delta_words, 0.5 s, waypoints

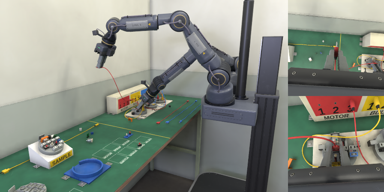R -35 432 1434, -56 77 32, 50 0 87, 18. L -234 132 1203, -40 89 23, 49 0 87, 9. Base. Camera 483, 0 24 97, 100 1 0

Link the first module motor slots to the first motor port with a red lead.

R right 1 up 3 tipaway 0 open 12 L right 1 down 1 away 1 close 9 B500500500
